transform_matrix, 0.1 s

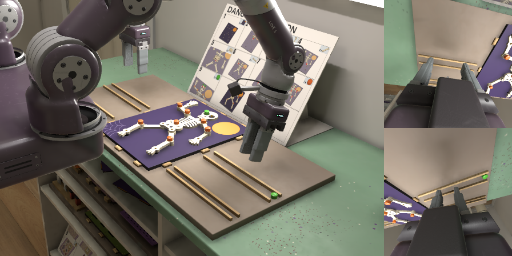R 448 -256 68, -30 3 -95, -20 -98 3, 30. L 467 272 107, -1 -1 -100, 0 -100 1, 70. Base. Camera -231 -925 610, 54 71 -46, 80 -60 2
right matrix: 0.932 -0.201 -0.302 0.448 -0.201 -0.979 0.034 -0.256 -0.303 0.030 -0.953 0.068; gripper: 0.030
left matrix: 1.000 0.000 -0.006 0.467 0.000 -1.000 -0.005 0.272 -0.006 0.005 -1.000 0.107; gripper: 0.070
base: 0.000 0.000 0.000

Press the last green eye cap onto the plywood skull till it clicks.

right matrix: 0.944 -0.089 -0.318 0.428 -0.087 -0.996 0.022 -0.315 -0.319 0.007 -0.948 0.066
